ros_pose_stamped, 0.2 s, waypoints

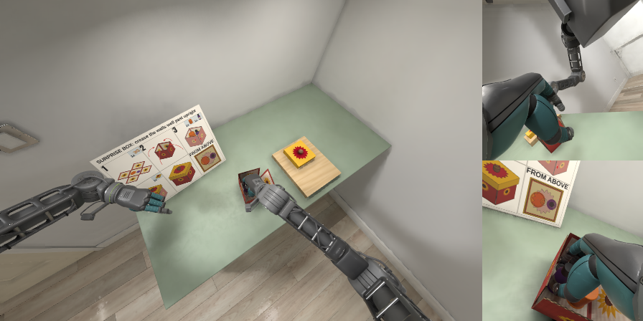R 443 -28 41, -3 16 -99, 96 29 2, 21, tips 16 31 123, 24 66 125, 6 67 124, -11 43 56. L 325 257 183, -14 -60 -79, 14 77 -62, 20, tips 15 -23 124, 15 -72 126, 6 -43 74, -10 -41 66. Base. Head 0 62. Camera 224 0 734, 47 0 -88, 0 -100 0
right_pose: {position: {x: 0.4426, y: -0.0281, z: 0.0415}, orientation: {x: -0.592, y: -0.801, z: -0.057, w: 0.061}}
right_gripper: {position: 0.0206}
right_thumb: {thumb_x: 0.0157, thumb_y: 0.0305, thumb_z: 0.1233}
right_index: {index_x: 0.0241, index_y: 0.0658, index_z: 0.1250}
right_middle: {middle_x: 0.0059, middle_y: 0.0665, middle_z: 0.1244}
right_ring: {ring_x: -0.0107, ring_y: 0.0429, ring_z: 0.0559}
left_pose: {position: {x: 0.3249, y: 0.2571, z: 0.1826}, orientation: {x: -0.089, y: -0.941, z: 0.324, w: 0.043}}
left_gripper: {position: 0.0195}
left_thumb: {thumb_x: 0.0149, thumb_y: -0.0232, thumb_z: 0.1240}
left_index: {index_x: 0.0151, index_y: -0.0720, index_z: 0.1259}
left_middle: {middle_x: 0.0064, middle_y: -0.0435, middle_z: 0.0742}
left_ring: {ring_x: -0.0098, ring_y: -0.0406, ring_z: 0.0657}
base: {forward: 0.0000, left: 0.0000, turn_left: 0.000}
head: {pan: 0.000, tilt: 1.083}

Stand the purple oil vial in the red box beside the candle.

right_pose: {position: {x: 0.4442, y: -0.0281, z: 0.0400}, orientation: {x: -0.592, y: -0.801, z: -0.057, w: 0.061}}
right_gripper: {position: 0.0061}
right_thumb: {thumb_x: 0.0172, thumb_y: 0.0436, thumb_z: 0.1193}
right_index: {index_x: 0.0228, index_y: 0.0576, index_z: 0.1229}
right_middle: {middle_x: 0.0058, middle_y: 0.0603, middle_z: 0.1224}
right_ring: {ring_x: -0.0108, ring_y: 0.0429, ring_z: 0.0558}
left_gripper: {position: 0.0200}
left_thumb: {thumb_x: 0.0148, thumb_y: -0.0228, thumb_z: 0.1246}
left_index: {index_x: 0.0150, index_y: -0.0716, index_z: 0.1258}
left_ring: {ring_x: -0.0098, ring_y: -0.0406, ring_z: 0.0658}
base: {forward: 0.0001, left: -0.0002, turn_left: 0.000}
head: {pan: 0.003, tilt: 1.082}
